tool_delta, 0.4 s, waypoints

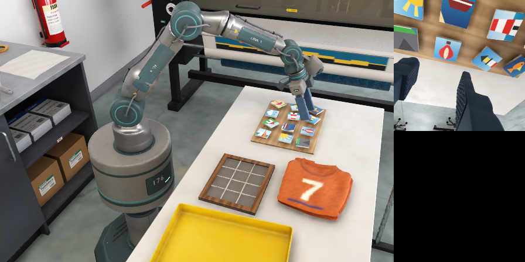R 396 805 1263, 38 92 -5, 39 -11 91, 55. Base. Camera 915, -2 58 82, 100 4 0

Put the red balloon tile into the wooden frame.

R515494544500500500500 B500500500
